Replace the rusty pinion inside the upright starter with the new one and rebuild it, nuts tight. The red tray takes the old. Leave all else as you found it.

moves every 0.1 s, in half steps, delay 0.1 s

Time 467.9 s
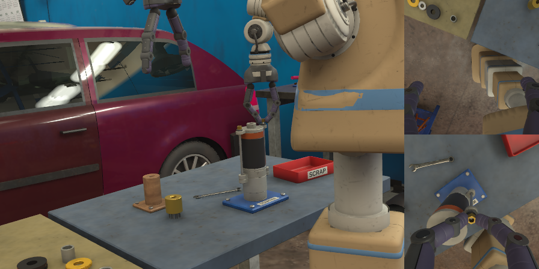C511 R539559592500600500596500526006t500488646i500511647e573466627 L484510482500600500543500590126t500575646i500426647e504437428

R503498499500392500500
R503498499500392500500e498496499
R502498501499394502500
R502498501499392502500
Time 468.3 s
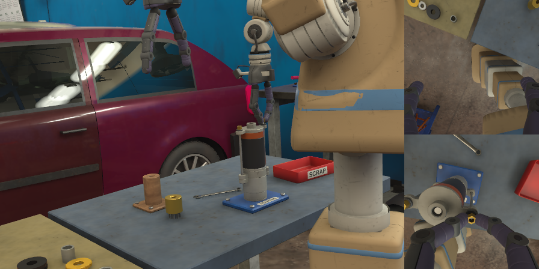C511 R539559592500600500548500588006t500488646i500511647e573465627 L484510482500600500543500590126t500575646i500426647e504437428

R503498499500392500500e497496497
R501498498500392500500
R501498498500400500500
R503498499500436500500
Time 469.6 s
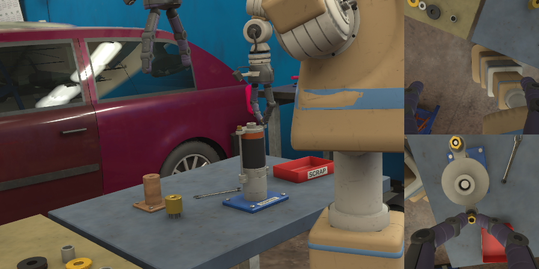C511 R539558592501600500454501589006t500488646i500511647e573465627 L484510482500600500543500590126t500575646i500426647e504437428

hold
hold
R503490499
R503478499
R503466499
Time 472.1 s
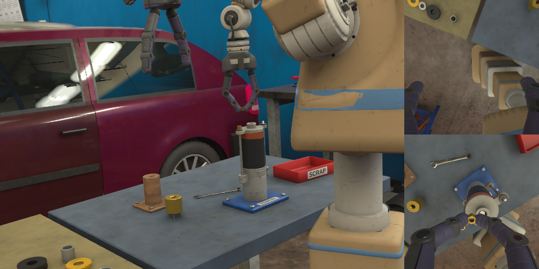C511 R519549585501600500600499498006t500488646i500511647e559461614 L484510482500600500543500590126t500575646i500426647e504437428

R420540469499536502500
R437562475499536502500
R455580484501536503500
R474594491501536503500
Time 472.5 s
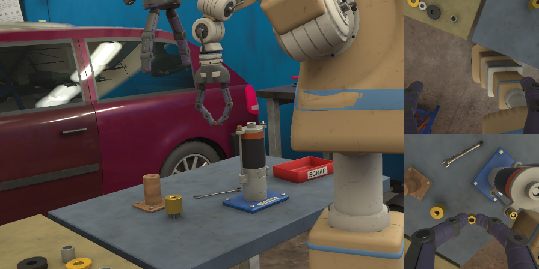C511 R504560579501600500596499472006t500488646i500511647e545471605 L484510482500600500543500590126t500575646i500426647e504437428

R487600495501536503500
R492602497501536503500
R492602497499536502500
R493602495499536502500
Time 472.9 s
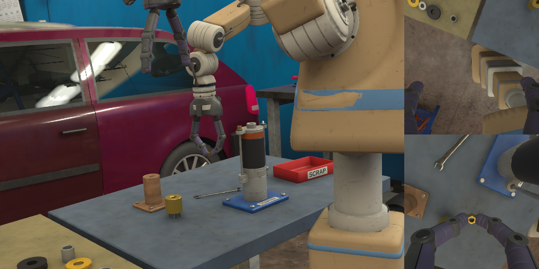C511 R500582578501600500585499447006t500488646i500511647e539488603 L484510482500600500543500590126t500575646i500426647e504437428

R492600497501536503500e485574478
R494592498501532503500
R497576497499524502500
R499552497499514502500
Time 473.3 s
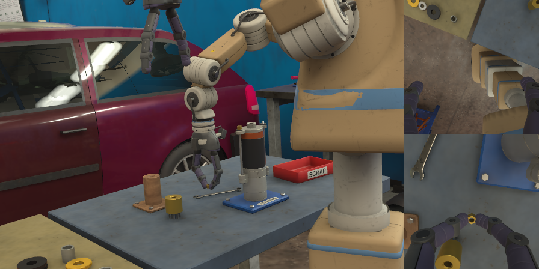C511 R498603577501600500569500428006t500488646i500511647e536503598 L484510482500600500543500590126t500575646i500426647e504437428

R500536500501508503500
R502516501
hold
hold
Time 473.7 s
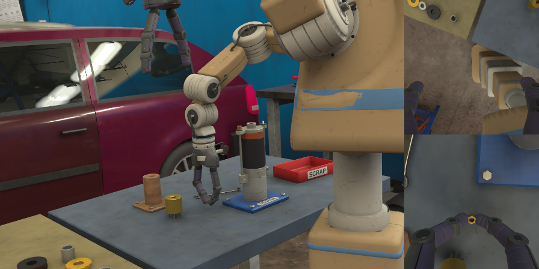C511 R497610577500600501565500424006t500488646i500511647e536507597 L484510482500600500543500590126t500575646i500426647e504437428

hold
R502506501
R502516501
R503516499
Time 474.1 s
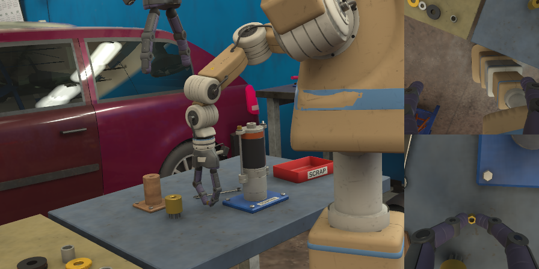C511 R497612577500600500565500424006t500488646i500511647e536508596 L484510482500600500543500590126t500575646i500426647e504437428

R503508499
R504504501
R504500501
hold
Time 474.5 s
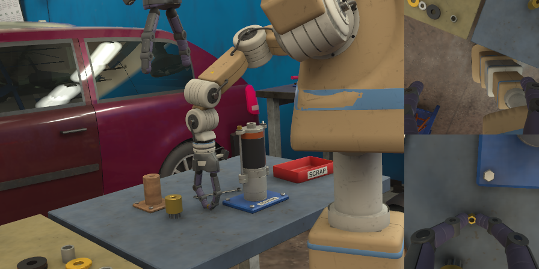C511 R497613577500600500565500424006t500489646i500511647e536509596 L484510482500600500543500590126t500575646i500426647e504437428

hold
Rt500504498i500495498
Rt500499500i500499500
Rt500498500i500502500
Rt500496500i500504500
Rt500493500i500508500
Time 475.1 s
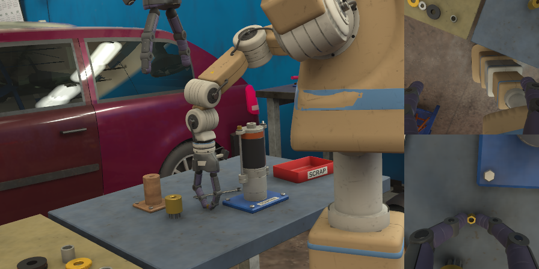C511 R497613577500600500565501424009t500487646i500512647e536509596 L484510482500600500543500590126t500575646i500426647e504437428

Rt500492500i500509500
Rt500493500i500508500
Rt500495500i500506500
hold
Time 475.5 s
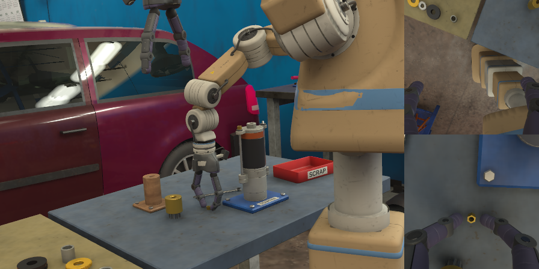C511 R497613577500600501565501424024t500479646i500520646e536509596 L484510482500600500543500590126t500575646i500426647e504437428

Rt500502500i500498500
Rt500506499i500491498
Rt500508498i500489497
hold
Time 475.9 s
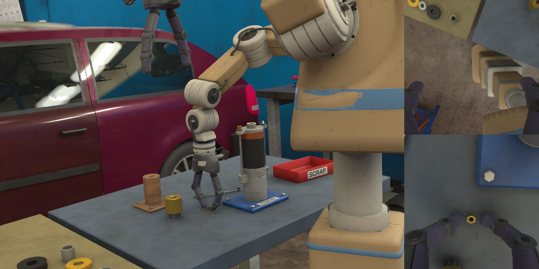C511 R497613577500600501565500424011t500485644i500512644e536509596 L484510482500600500543500590126t500575646i500426647e504437428

R503488499t500504499i500495499
R503472499t500503500i500496500
R502444501
R502414501t500503499i500495499
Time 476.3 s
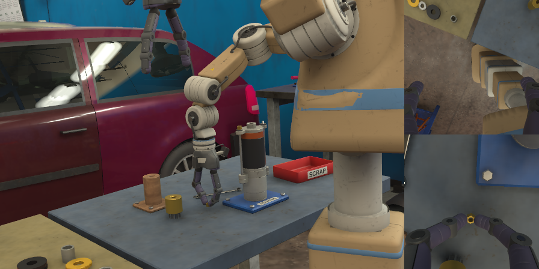C511 R497608577500600501565501424007t500487644i500510644e536505598 L484510482500600500543500590126t500575646i500426647e504437428

R504394501t500502500i500497500
R504388499i500499500
R504384499499504497500t500499501i500502501e510420508
R508388501499508497500t500495501i500508502
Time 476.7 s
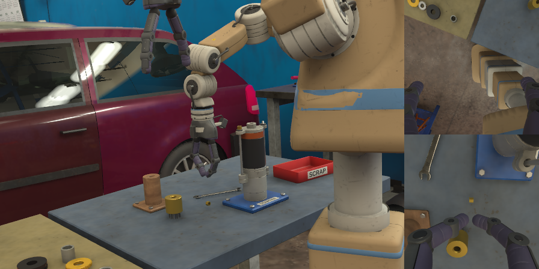C511 R497585577499600500565501424004t500488645i500509645e539489602 L484510482500600500543500590126t500575646i500426647e504437428

R515392501500516500500t500495501
R515432499500514500500
R508474501
hold
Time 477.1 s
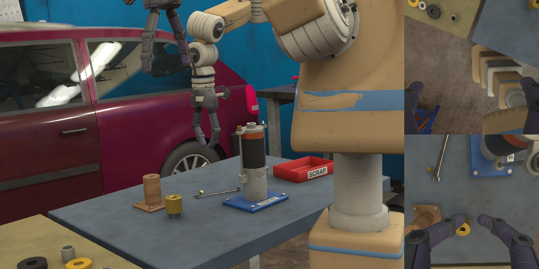C511 R499570577499600500558501419016t500483646i500516646e542480604 L484510482500600500543500590126t500575646i500426647e504437428

R502498501500500500500
R509476499500506500500e506482500
R517446500498516499500e515454499
R532422501498528499500e528434504
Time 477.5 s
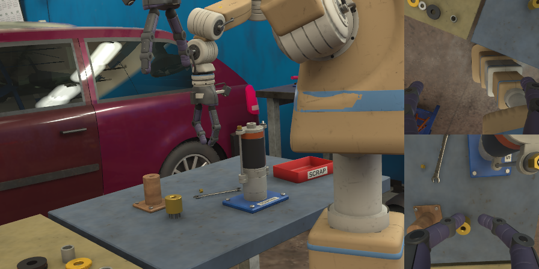C511 R500565577499600500554500416016t500483646i500516646e544475605 L484510482500600500543500590126t500575646i500426647e504438428

R546410502500534500500e541428510
R566426500501536498500e549436517
R585452500499538497500e551458531
R580480501499532497500
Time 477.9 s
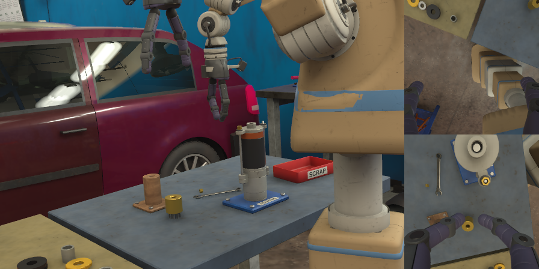C511 R513550577499600500530500405016t500483646i500516646e554462609 L484510482500600500543500590126t500575646i500426647e504438428

R561500501499522497500
R534506499501538498500
R515504499501570498500
R505500498498590499500e500500500
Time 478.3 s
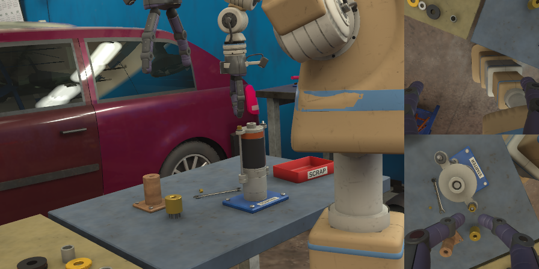C511 R521551577500600500497500400016t500483646i500516646e557463614 L484510482500600500543500590126t500575646i500426647e504438428

R503498499498596499500e502490494
R503498499500596500500
R502498501500596500500
R502498501500598500500
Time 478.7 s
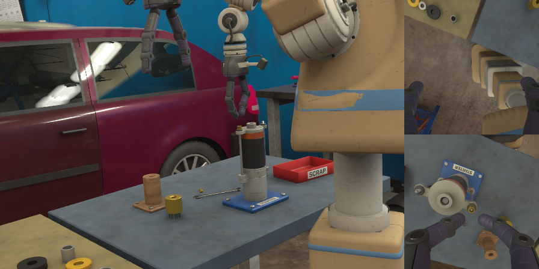C511 R521551577500600500432500427016t500483646i500516646e557463614 L484510482500600500543500590126t500575646i500426647e504437428

R503498499500596500500e499496496
R503502499500574500500e503486491
R503506499500534500500
R503510499
